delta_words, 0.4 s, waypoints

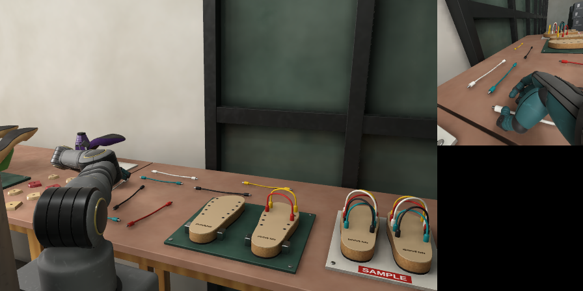R -342 428 1194, 25 62 75, 95 0 -31, 11, tips 14 23 91, 15 56 92, 5 37 63. Base. Camera 454, 0 26 97, 100 1 0

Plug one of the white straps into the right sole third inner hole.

R right 6 down 25 away 20 tipaway 0 close 7t501505500i501495500m500500500 B500500500
